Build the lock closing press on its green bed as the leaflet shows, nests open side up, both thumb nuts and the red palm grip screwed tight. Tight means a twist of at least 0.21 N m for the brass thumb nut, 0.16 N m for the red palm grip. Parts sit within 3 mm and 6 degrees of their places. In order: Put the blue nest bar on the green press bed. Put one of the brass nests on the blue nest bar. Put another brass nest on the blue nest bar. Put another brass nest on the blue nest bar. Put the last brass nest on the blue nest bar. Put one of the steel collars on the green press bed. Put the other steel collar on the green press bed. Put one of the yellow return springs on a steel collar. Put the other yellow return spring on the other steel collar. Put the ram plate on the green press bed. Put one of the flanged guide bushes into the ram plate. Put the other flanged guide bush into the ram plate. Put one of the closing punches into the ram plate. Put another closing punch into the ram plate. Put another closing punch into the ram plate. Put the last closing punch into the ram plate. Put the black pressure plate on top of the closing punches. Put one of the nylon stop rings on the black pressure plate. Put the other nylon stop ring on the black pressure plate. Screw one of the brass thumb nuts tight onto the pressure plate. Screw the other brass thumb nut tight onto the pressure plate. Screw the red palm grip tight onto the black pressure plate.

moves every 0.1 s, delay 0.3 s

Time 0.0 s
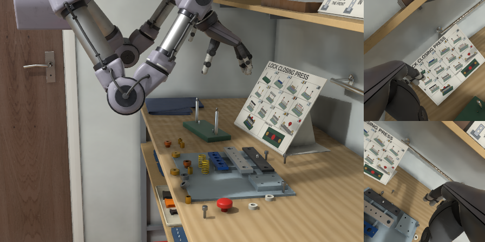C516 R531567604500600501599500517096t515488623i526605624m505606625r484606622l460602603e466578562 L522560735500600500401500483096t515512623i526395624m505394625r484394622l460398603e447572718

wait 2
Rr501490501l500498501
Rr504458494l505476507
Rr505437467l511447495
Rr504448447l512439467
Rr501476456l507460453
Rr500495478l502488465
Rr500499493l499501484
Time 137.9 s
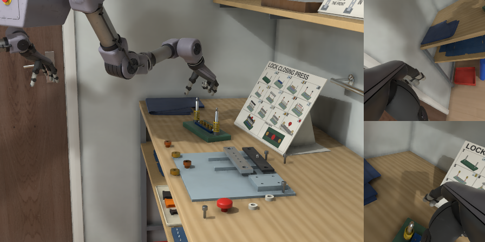C516 R518615748479595524588507548095t515493624i526602625m505604625r489540566l473537559e450575666 L358610763500600500439500421096t515512623i526395624m505394625r484394622l460398603e281568691

R514503446496504496500t500511500i499490500m500489500
R514503445496504497500t500506500i499489500m500489500
R514504446496505497500t500504500i500495500m500495500
R515504446496505497500t499503500i500496500m500495500
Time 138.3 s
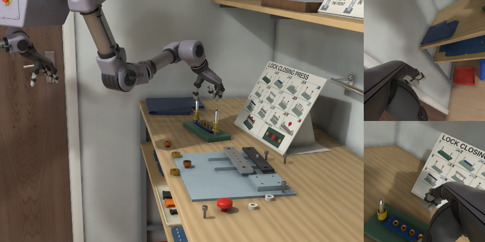C516 R524615725486597521591504541068t515507624i524589625m505590625r489540566l473537559e450583650 L358610763500600500439500421096t515512623i526395624m505394625r484394622l460398603e281568691

R514505447496505497500t499500500i500499500m500499500
R515506447496505497500t500504500i500496500m500497500r500500499l500500499
R515507447496505497500t500501500i500498500r500500501l500500501
R515508445496504497500t500503500m500498500r500500501l500501500
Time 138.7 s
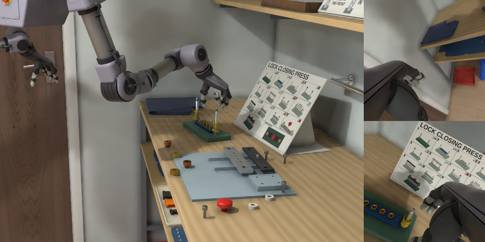C516 R530617701492598517594502535052t515514624i523580625m505581625r489540566l473537559e453586630 L358610763500600500439500421096t515512623i526395624m505394625r484394622l460398603e281568691

R514509446496504497500t500500499r500500501l500500501
R514511447496505497500t500500499
R515513448496505497500t500499500
R515516448496505498500
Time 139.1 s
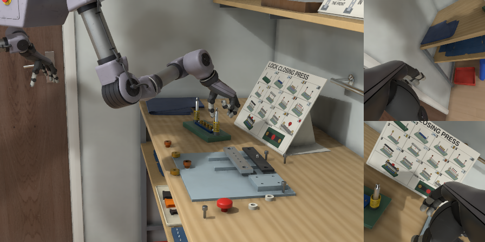C516 R536620678497599511596500528047t515516624i523577625m505578625r489540566l473538560e457584607 L358610763500600500439500421096t515512623i526395624m505394625r484394622l460398603e281568691

R514521449496504498500
R512527453496504498500
R508530467497503498500
R505528481498502498500
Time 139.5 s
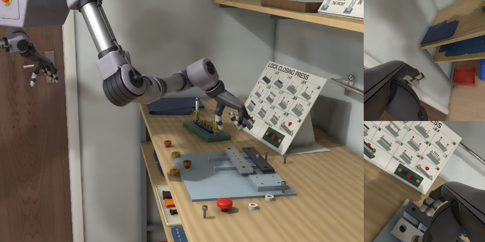C516 R542625656501600505598497521047t515515624i523577625m505578625r489540566l473538560e461576587 L358610763500600500439500421096t515512623i526395624m505394625r484394622l460398603e281568691

R502518492499501499500
hold
hold
hold
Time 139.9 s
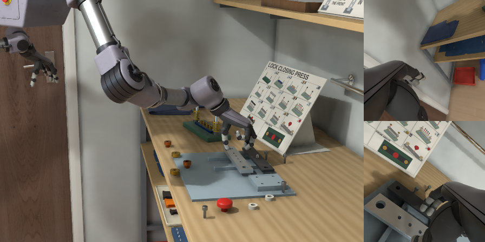C516 R546637640504600501598496517047t515515624i523577625m505578625r489540566l473538560e461573581 L358610763500600500439500421096t515512623i526395624m505394625r484394622l460398603e281568691

hold
hold
hold
R500500501
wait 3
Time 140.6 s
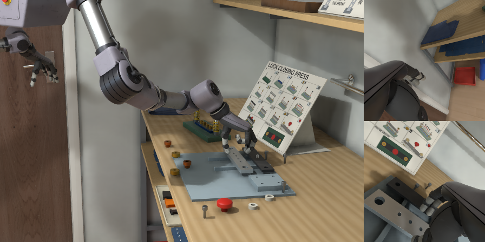C516 R546638640504600501598496517047t515515624i523577625m505578625r489540566l473538560e460573581 L358610763500600500439500421096t515512623i526395624m505394625r484394622l460398603e281568691

R500505501
R500509502
R500512502
R500512500t500502500i500498500m500498500
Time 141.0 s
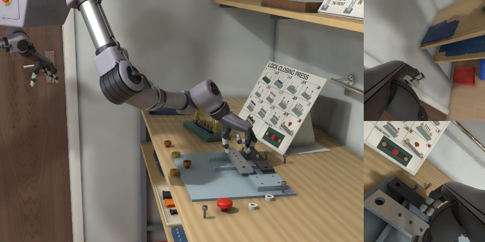C516 R546638640504600501598496517047t515515624i523577625m505578625r489540566l473538560e460573581 L358610763500600500439500421096t515512623i526395624m505394625r484394622l460398603e281568691

R500510500t500505500i500495500m500495500
R500507499m500495500
R500503500t500505500i500495500m500495500
Rt500504500i500495500m500495500
